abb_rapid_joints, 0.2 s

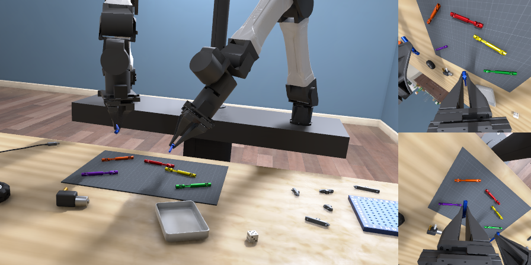R joints 23 35 82 63 88 -11, 407 -155 112, -1 4 -100, -55 83 4, 8. L joints 31 26 111 6 80 52, 429 2 92, 42 -46 -78, -17 81 -57, 8. Camera 1239 241 361, -94 -21 -27, -24 97 7
T_ROB_R: MoveAbsJ [22.8,35.2,81.6,63.1,87.5,-10.6], vmax, fine, tool0;
T_ROB_R: g_MoveTo 7.9;
T_ROB_L: MoveAbsJ [31.1,26.2,110.8,5.5,79.6,52.1], vmax, fine, tool0;
T_ROB_L: g_MoveTo 7.8;

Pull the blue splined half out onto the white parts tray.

T_ROB_R: MoveAbsJ [23.0,36.1,80.1,64.7,89.8,-12.5], vmax, fine, tool0;
T_ROB_R: g_MoveTo 0.0;
T_ROB_L: MoveAbsJ [28.9,33.1,97.6,15.6,83.6,49.7], vmax, fine, tool0;
T_ROB_L: g_MoveTo 0.0;
